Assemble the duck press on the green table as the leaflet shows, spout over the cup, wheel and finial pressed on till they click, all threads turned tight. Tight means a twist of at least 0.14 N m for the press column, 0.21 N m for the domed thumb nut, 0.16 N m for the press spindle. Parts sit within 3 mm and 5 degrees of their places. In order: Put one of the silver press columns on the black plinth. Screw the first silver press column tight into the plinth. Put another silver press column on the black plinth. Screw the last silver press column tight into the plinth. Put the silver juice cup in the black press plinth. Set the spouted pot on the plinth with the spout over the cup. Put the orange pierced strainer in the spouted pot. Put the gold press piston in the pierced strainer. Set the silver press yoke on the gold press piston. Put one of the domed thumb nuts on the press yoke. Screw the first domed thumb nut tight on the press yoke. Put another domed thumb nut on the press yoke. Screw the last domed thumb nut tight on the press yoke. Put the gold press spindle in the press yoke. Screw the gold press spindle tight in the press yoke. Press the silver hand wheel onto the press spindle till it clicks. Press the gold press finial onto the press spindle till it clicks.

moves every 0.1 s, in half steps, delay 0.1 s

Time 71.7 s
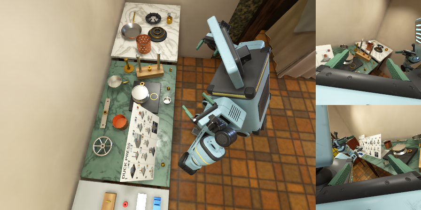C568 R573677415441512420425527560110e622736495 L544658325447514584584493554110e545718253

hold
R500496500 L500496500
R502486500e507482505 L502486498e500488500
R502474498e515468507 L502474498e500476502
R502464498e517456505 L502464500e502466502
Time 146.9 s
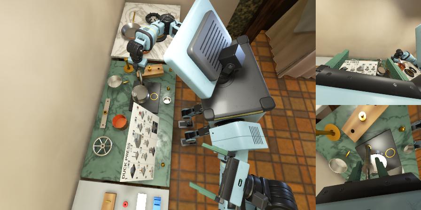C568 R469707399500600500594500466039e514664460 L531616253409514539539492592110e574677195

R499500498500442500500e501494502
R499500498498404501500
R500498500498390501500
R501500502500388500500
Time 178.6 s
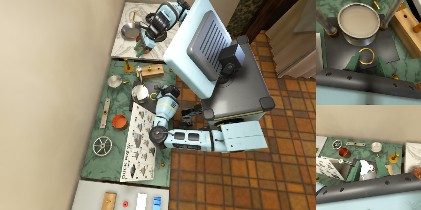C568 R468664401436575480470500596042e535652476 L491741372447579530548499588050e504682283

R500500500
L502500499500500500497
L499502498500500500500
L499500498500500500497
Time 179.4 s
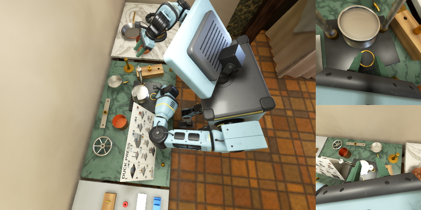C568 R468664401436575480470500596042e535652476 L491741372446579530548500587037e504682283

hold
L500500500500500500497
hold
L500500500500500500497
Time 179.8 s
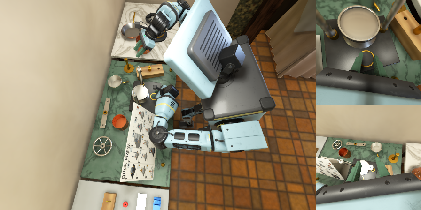C568 R468664401436575480470500596042e535652476 L491741372446579530548500587031e504682283

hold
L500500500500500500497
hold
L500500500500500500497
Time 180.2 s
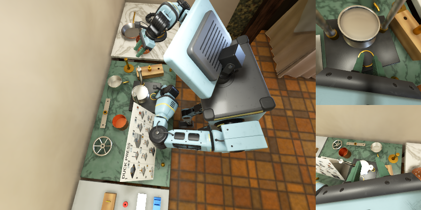C568 R468664401436575480470500596042e535652476 L491741372446579530548500587025e504682283

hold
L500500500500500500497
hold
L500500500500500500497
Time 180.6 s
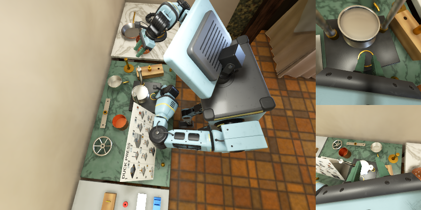C568 R468664401436575480470500596042e535652476 L491741372446579530548500587019e504682283

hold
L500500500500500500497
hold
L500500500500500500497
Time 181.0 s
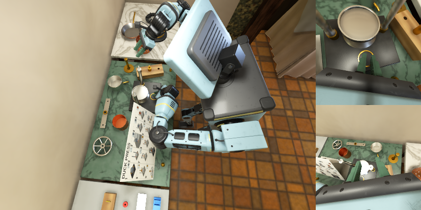C568 R468664401436575480470500596042e535652476 L491741372446579530548500587013e504682283

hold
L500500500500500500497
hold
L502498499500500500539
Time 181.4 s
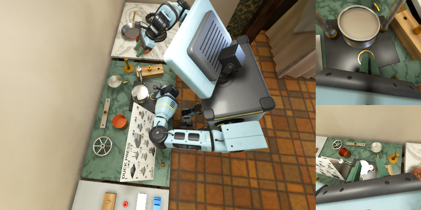C568 R468664401436575480470500596042e535652476 L491741372446579530548500587005e504682283

L509494496
L521488493500500500540
L540478486500500500535
L556470479500500500535
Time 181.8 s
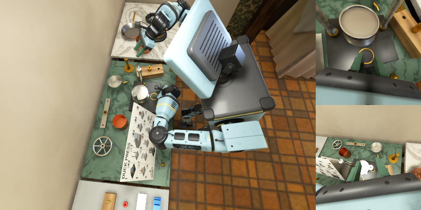C568 R468664401436575480470500596042e535652476 L496739370446579530548500587049e504681282

L572472474e499496498
L582480472500500500517e501500506
L581490474
L569500477500500500504
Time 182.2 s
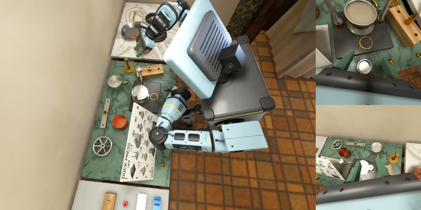C568 R468664401436575480470500596042e535652476 L513734365446579531549499587081e504682282

L547504483
L528504489
L514502496
hold
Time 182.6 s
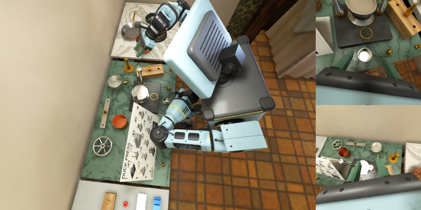C568 R468664401436575480470500596042e535652476 L520735362446579531549499587085e505684283

hold
L498502501
L496510500
L492522501
L484540503
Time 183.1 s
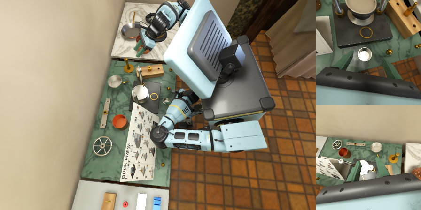C568 R468664401436575480470500596042e535652476 L520735362446579530549499587085e505685283

L475556503497500499500e504514494
L473564504e506516495
L476560504e509520496
L482546504e507516497
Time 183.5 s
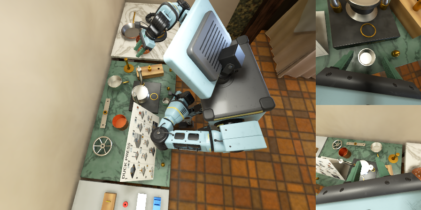C568 R468664401436574480470500596042e535652476 L514748363446579529549501587085e507689282

L491528504
L497512503
hold
L500500500
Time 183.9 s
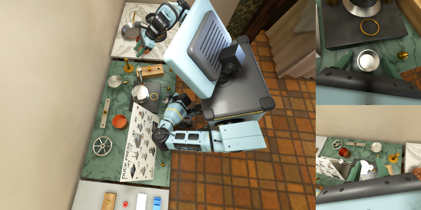C568 R468664401436575480470500596042e535652476 L512754364447579529549500587085e507691282

L499500498500500500495
hold
L500500500500500500495
hold
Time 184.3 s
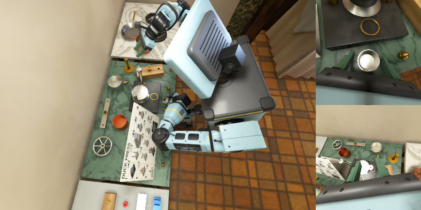C568 R468664401436575480470500596042e535652476 L512754363447579530549500587080e507691282

L500500500500500500495
L500500500
L500500500500500500495
hold
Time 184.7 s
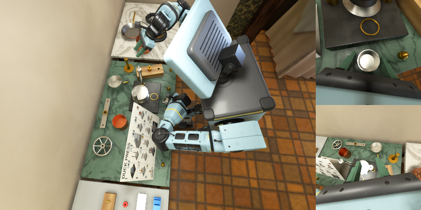C568 R468664401436575480470500596042e535652476 L512754363447579530549500587070e507691282

L500500500500500500495
hold
L500500500500500500495
hold
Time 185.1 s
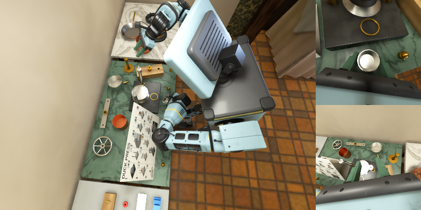C568 R468664401436575480470500596042e535652476 L512754363447579530549500587055e507691282

L500500500500500500495
hold
hold
hold
L500490500
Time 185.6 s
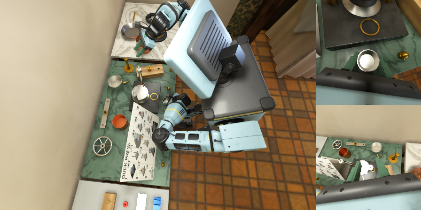C568 R468664401436575480470500596042e535652476 L512754363447579530549500587055e507691282

L498476501
L489456505
L475442512
L448454521e486460502
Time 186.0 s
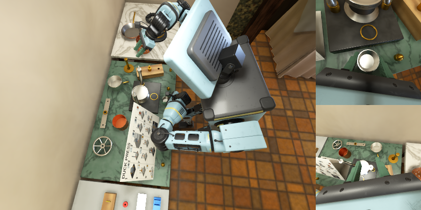C568 R468664401436575480470500596042e535652476 L511747364447579530549500587055e506688281

L423474533e488464508
L417488536e494478507
L426496530503500501500e496486506
L445498519
